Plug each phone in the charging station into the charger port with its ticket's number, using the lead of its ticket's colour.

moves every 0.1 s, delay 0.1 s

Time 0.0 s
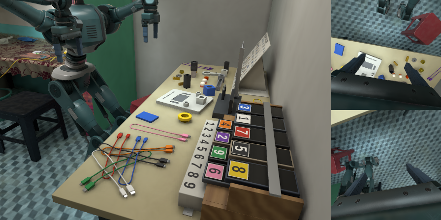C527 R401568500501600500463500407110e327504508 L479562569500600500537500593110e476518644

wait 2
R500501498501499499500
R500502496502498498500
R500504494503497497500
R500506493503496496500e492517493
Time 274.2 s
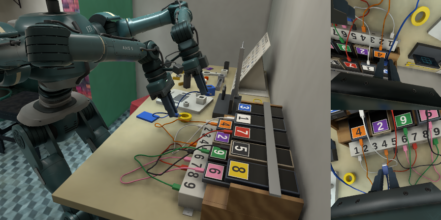C527 R508596429540591486469500405015e438530380 L534584449539591486534500594011e513526531

R509499509 L512497507
L503499502500499500500
hold
hold
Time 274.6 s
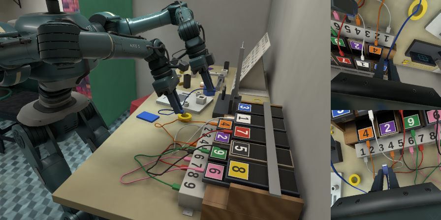C527 R511595433540591486469500405015e441530385 L539583451540591487532500595011e513527534

hold
R506504504 L507500503
R513509507 L514500505500500499500
R519518509500501500500 L520505504
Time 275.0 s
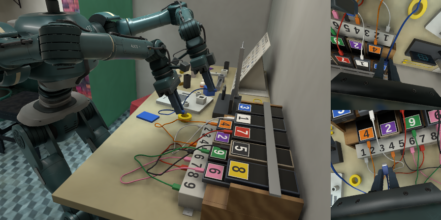C527 R513596434540591487469500405015e442530386 L541583452540591487532500595011e513527534

R520524508 L523511501500501499500e501503498
R517528505 L520516495
R512529502 L515517490
R507525499 L510516488
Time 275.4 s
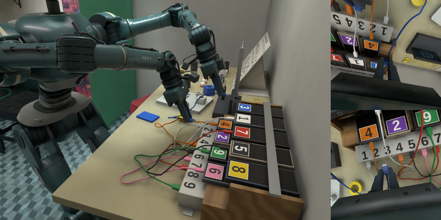C527 R521607437540591486468500405015e447538393 L549588451540590486533500595011e513529534

R503520497 L507513489
R501516496e501506501 L504510491
R500514495 L502508492
R499512494 L501507494
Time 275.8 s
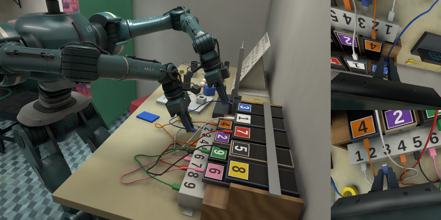C527 R522616435540590486468500405015e448544394 L552594447541590486533500595011e515531528

R498510494 L501506495500501499500
R498506494 L501504496
R498504495 L501502497
R499502497 L500501498
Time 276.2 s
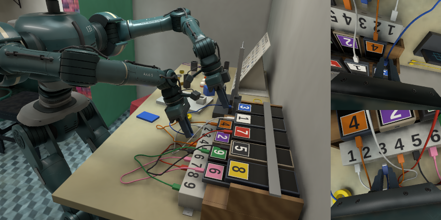C527 R522619433540590486468500405015e447545393 L553596445541590486533499594011e515532526

hold
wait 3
L500500501
hold
hold
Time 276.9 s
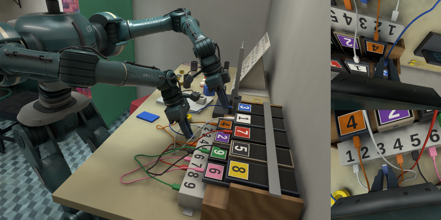C527 R521620432540590486468500405015e447546392 L553596444541590486533500594011e515533525

hold
R504499498 L503499500500500501500
R507499496500500501500 L507499500
R508501496 L508500499
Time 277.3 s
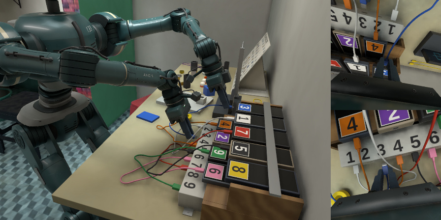C527 R522619431540591486468500405015e447546393 L553596445541590486533500594011e515533525

R507502497 L506502498
R505501498 L505502498
R505500499 L505502499
R508500498 L507501498
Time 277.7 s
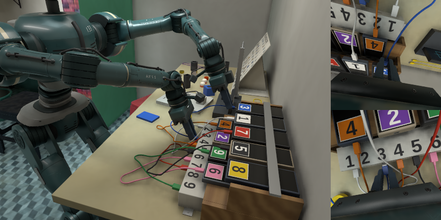C527 R525620430539591486468499405015e448547394 L555596444540590486533500594011e515533524

R511499496 L509501497
R512499496 L511501497
R513500495 L512501497
R513500495
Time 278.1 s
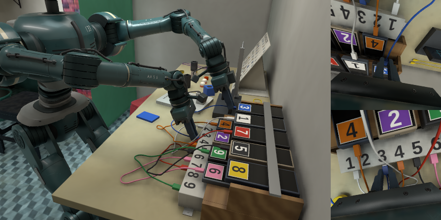C527 R526620430537592486468499405015e448548395 L557596444539591486533500594011e515534523

hold
L510501498
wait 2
R505500498 L505500499
R501500499499500497513 L501500500499500498513
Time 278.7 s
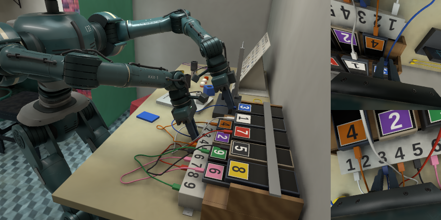C527 R527620430537592486468499405015e448549396 L557596444539591487533500594011e516534522

R500500500 L500500500
R500500500500500499500
R499500500 L499500500500500499500
L499499500
